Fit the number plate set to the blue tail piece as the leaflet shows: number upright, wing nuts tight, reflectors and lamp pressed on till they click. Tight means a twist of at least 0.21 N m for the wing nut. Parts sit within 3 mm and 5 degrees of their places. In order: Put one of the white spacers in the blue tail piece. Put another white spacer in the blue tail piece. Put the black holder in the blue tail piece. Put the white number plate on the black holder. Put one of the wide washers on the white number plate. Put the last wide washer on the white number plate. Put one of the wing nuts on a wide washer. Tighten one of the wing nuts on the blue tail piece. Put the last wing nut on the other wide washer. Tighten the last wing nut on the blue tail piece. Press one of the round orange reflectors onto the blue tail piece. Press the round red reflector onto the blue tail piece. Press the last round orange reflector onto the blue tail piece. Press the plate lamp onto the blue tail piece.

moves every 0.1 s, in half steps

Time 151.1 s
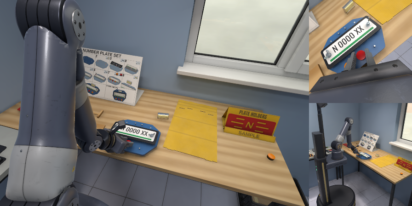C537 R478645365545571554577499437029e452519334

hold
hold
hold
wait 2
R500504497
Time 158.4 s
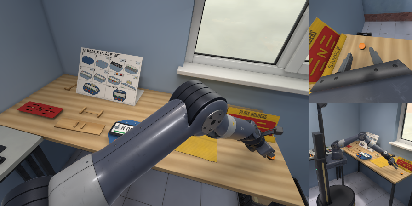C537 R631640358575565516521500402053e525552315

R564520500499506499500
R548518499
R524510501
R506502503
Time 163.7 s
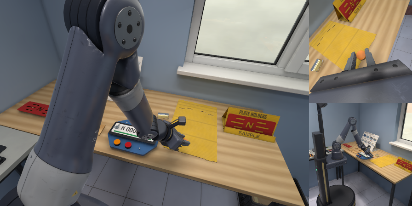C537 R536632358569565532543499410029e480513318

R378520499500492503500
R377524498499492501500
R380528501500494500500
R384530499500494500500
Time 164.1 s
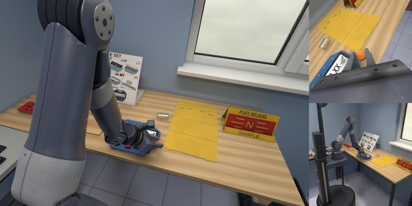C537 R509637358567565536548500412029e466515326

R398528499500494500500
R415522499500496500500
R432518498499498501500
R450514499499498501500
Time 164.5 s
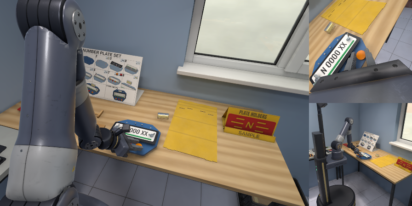C537 R489642358566565538551499414029e451519334

R473508499
hold
hold
hold
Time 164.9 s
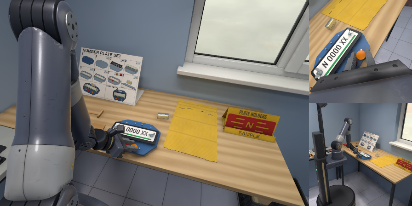C537 R486643358566565538551499414029e448520335

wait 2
R503500500
R504500499
hold
R501500499
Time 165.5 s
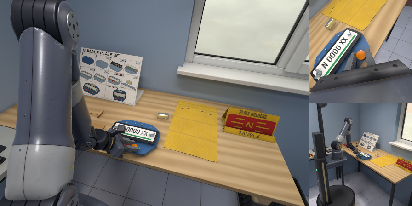C537 R486643358566565538551499414029e448520335

hold
hold
R511502505
R523504511
R524504512
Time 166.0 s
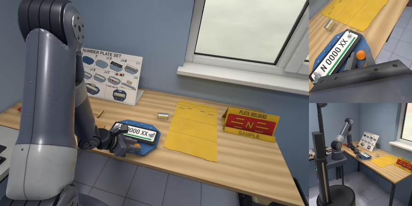C537 R489644359565565538551499414029e450521336

R520504511
R513506507
R509508503
hold
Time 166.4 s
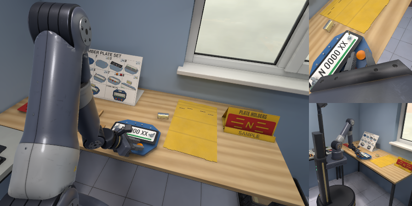C537 R492645361565565538551499414029e453522337

hold
hold
R501502499
R501508499
R500510500
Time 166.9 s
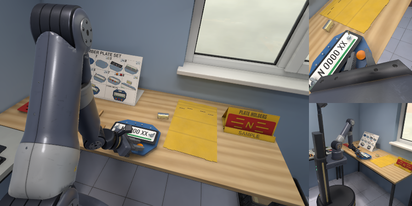C537 R492646361566565538551499414029e454523338

R500512500
R501510499
R501512499
R501514499
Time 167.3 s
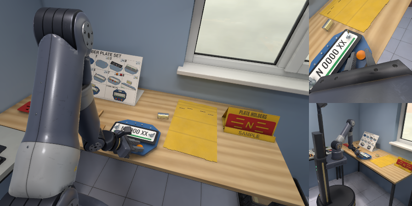C537 R492647361566564539551499414029e453525340

R501500499499500501500
hold
hold
hold
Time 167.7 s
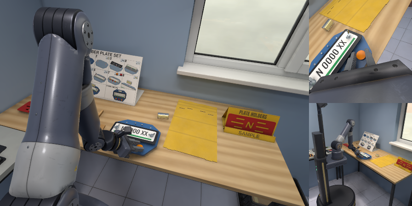C537 R492647361566565539551499414029e453525340

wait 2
R501508499
R501514499499500501500
R501518499
R501522499
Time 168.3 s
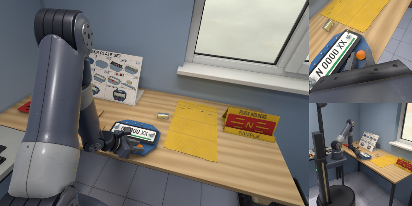C537 R492647361567563539551499414029e453525341

R501524499
hold
hold
hold
R503516500496500507500
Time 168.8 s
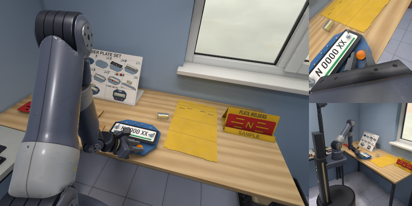C537 R492647361567563539551499414029e452526341

R503508500
R503504500
R503498500
hold
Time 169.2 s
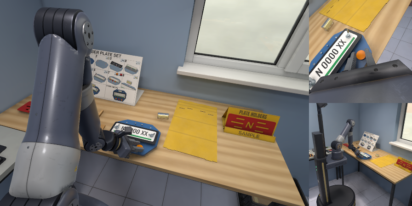C537 R492647361565565538551499414029e454525340

hold
hold
R501498499501500499510
R501498499501500499508
hold
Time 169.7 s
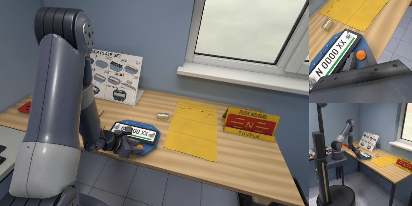C537 R492647361565565538551499414038e454524340

R500498500
hold
hold
R501500499
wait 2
R501478499
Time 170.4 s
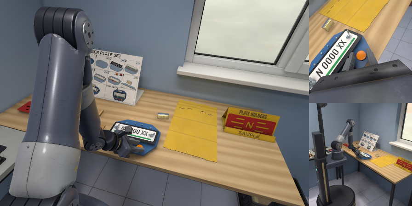C537 R492647361565565538551499414037e454524340

R501456501499502501500
R507450518499506501500
R518456542500512503500
R529468567499520504500
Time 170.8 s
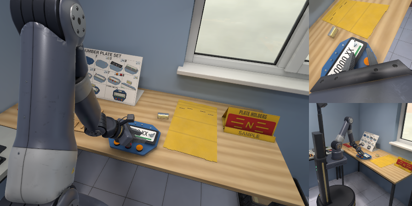C537 R494637368567566533545499411037e454516330

R537478586497526506500
R541486596497530506500
R543492597499532507500
R541500596499532507500
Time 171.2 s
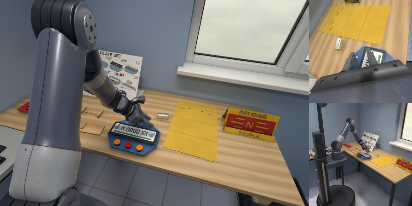C537 R503634389569570516523499403037e458520334

R538504596500532506500
R538512593500530506500
R537520589500528506500
R532524576501522504500
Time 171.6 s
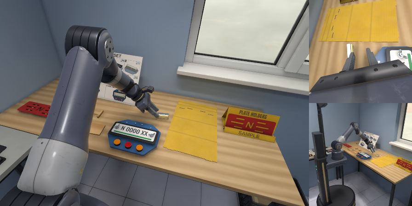C537 R511638409568573499500499400037e462534347

R526522562503516503500
R522518549503510503500
R516514538501506501500
R509508520
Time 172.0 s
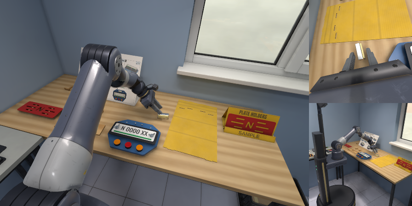C537 R516643419566575495493499400037e465547355

R503502506
hold
hold
R513512498501500501503
R524524498
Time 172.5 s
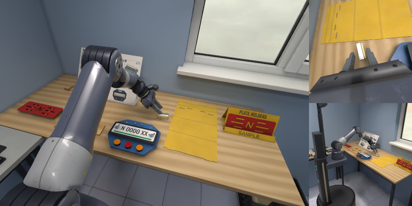C537 R517644420566575495493500400040e466549356

R525530497501500499500
R518528498501498499500
R513524498
R506522497
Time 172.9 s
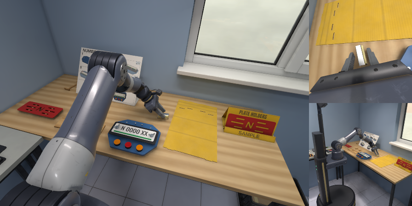C537 R521650420567575496494500400040e469553357

R503518497
R501512499
hold
hold
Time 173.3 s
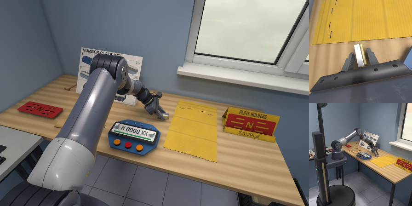C537 R521653420567574496494500400040e469555358

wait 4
R500498497
hold
hold
R499498499500500500460
hold
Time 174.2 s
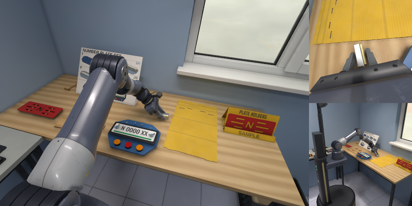C537 R521653419567574496494500400031e469555358

hold
hold
hold
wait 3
R501478499
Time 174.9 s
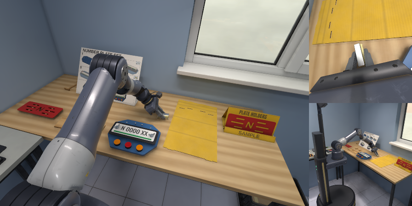C537 R521653419567574496494500400023e469555358

R499454496500502500500
R481440490500504500500
R460438481500506500500
R433444471500510500500
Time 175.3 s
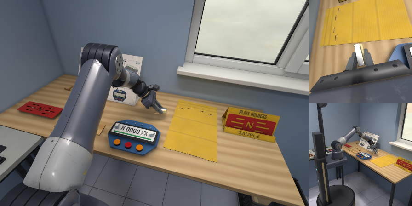C537 R515640417567574494490501400023e466546354

R412456462497514500500
R402480458497516500500
R400500456499516501500
R413514463500512500500
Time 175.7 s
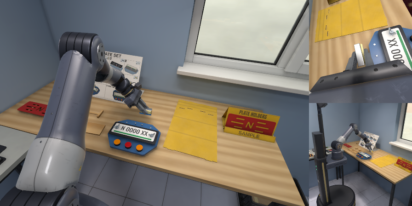C537 R494637408566574486480500402023e455539351

R429524467500510500500
R446524475499508501500
R460520481
R479512488
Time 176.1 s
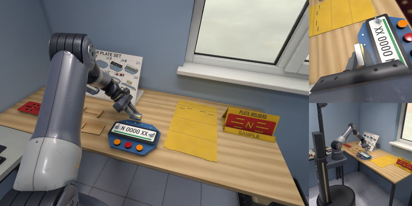C537 R483642404565574483476499403023e448540352

hold
hold
hold
hold
R511502489
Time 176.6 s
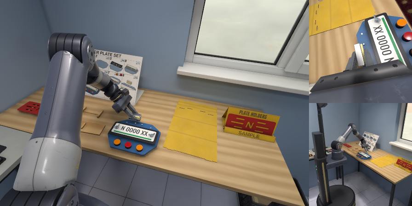C537 R483642403565574483476499403023e448540352

R519504480
R524504478
R518506481
R512508484503500500500
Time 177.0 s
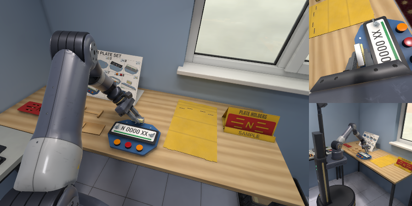C537 R487644399565574483476499403023e450538351

R508508491
R506504494500500500500
hold
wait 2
R500500500
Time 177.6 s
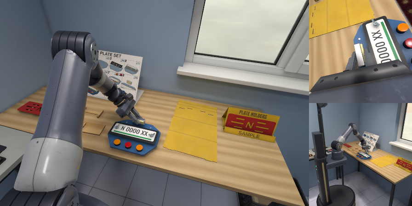C537 R488645399565574484476500403023e451538351

R500504500
R500508497
R500510497
R500514497
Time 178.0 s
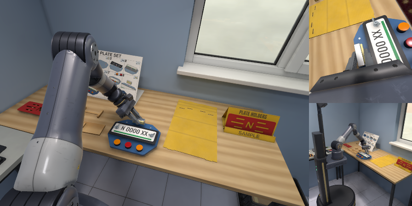C537 R488645399565574484476500403023e451539352

R501500499
hold
hold
hold
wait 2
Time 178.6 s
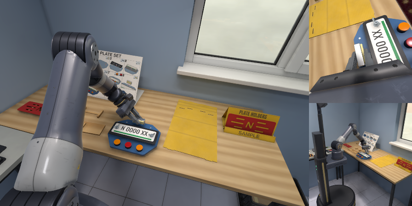C537 R488645399565574484476500403023e451539351

R501500493
R500502492500498500500
R501502493
R501498499
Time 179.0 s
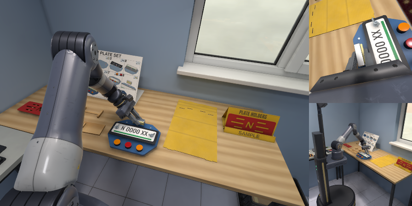C537 R488646398565574484477500403023e451539351

R501498499
hold
R500498500
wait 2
R499498499
R500498497
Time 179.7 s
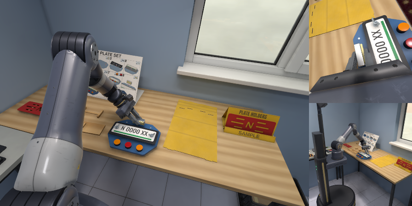C537 R488646398565574484477500403023e451539351

hold
hold
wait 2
R501502499
R501504499
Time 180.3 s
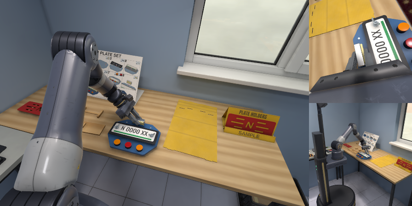C537 R488646398565574484477500403023e451539351

R501506499
R501506499
R501508499
R500508497
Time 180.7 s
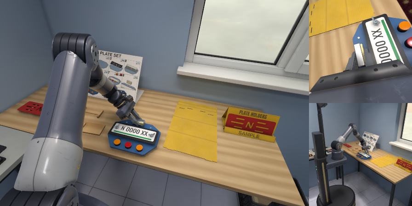C537 R488647398565574484476500403023e451540352

R500510497
R501510499500500503500
R501498499500500500500
hold
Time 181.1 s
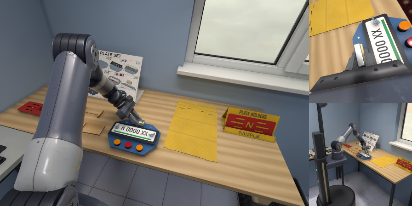C537 R488647398565574484477500403023e451540352

hold
hold
hold
hold
R501498499500500503500
R501496499
hold
hold
hold
R501498499500500500500
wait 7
R501498499500500500510
R501498499500500500507
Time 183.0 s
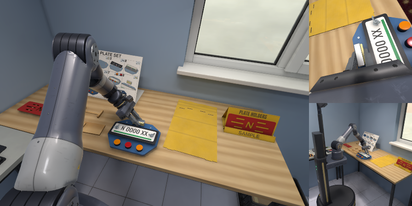C537 R488647398565574484476500403025e451540352

hold
hold
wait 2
R500482497501500501500
R500462497
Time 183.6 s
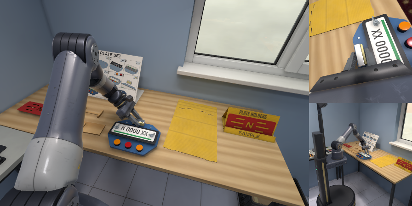C537 R488646398565574484476500403030e451539351

R501456496501500501500
R503462497
R503476497
R500490497
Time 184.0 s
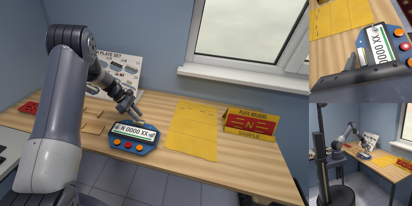C537 R488639398564575485477500403030e451534348

hold
hold
R496486485500500500540
R492472470500500500540
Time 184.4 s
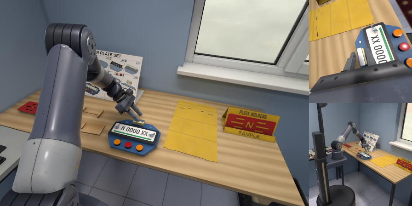C537 R488637397564575484476500403037e451533347

R489460459500500500540
R488452452500500500535
R485444444
R483442439
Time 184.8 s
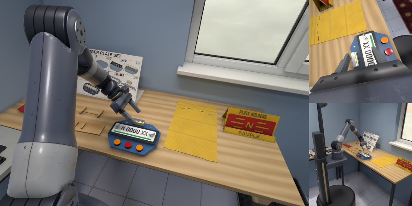C537 R485627387565575485477500403073e449522337

R485446444
R488454452
R489462459
R492470468
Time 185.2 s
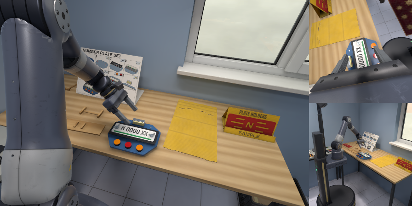C537 R482617376564575485477500403081e448513326

R495482482
hold
hold
hold
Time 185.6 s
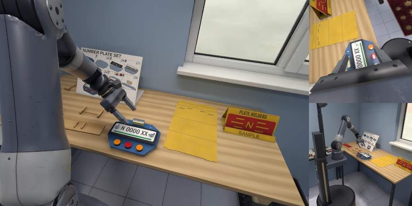C537 R481615374565575485477500403081e448511323

hold
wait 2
R503500500
hold
hold
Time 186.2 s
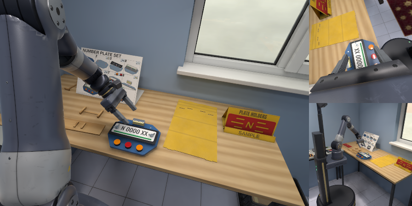C537 R481615374564575484477500403081e448511323

hold
hold
hold
hold
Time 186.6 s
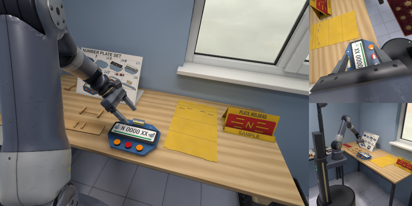C537 R481615374564575484477500403081e448511323

hold
hold
hold
hold
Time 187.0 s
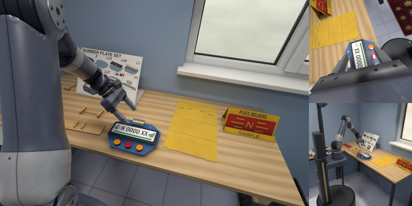C537 R481615374564575484477500403081e448511323

done
